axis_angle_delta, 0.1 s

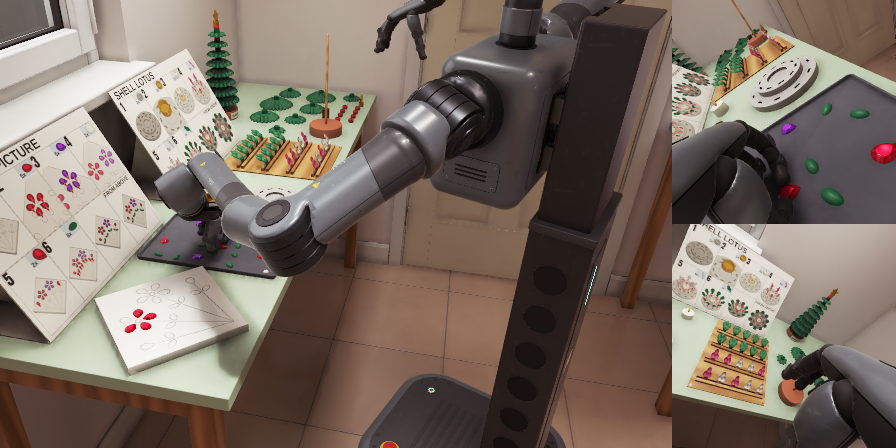R 418 -299 1096, 0 1 -100, 100 0 0, 96, tips 17 -13 122, 29 106 123, 6 107 125, -18 107 121. L 534 252 762, -6 -4 -100, -42 91 -1, 4, tips 17 -31 107, 25 -59 109, 6 -44 68, -13 -40 61. Camera -252 1021 1455, 46 -73 -50, -83 -55 3

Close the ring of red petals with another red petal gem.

right position: 0.1 0.0 0.0; thumb: 0.0 0.0 0.0
left position: -0.1 0.1 0.1; rotation: 0.36 0.87 -0.32 0.1; gripper: 0.0; thumb: 0.0 -0.2 0.0; index: 0.0 0.3 -0.1; middle: 0.0 0.0 -0.3; ring: 0.0 -0.1 -0.2
